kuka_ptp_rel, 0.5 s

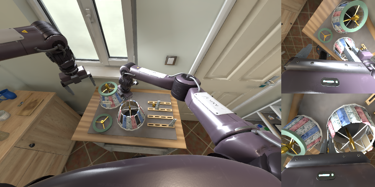R joints 75 2 -86 57 -72 -13 16, 562 70 220, 11 17 -98, -80 -56 -19, 4. L joints 125 42 -127 90 -78 25 162, 533 283 400, 0 0 -100, 49 -87 0, 110. Torso joints 932. Base. Camera 134 -6 807, 62 -7 -78, -11 -99 0

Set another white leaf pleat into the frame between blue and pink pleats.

R: PTP_REL {A1 -1.08, A2 -0.10, A3 -1.42, A4 2.02, A5 2.01, A6 -3.69, A7 1.89}
R: GRIP(0.1)
L: PTP_REL {A1 0.04, A2 0.06, A3 0.01, A4 0.08, A5 -0.01, A6 -0.02, A7 0.02}
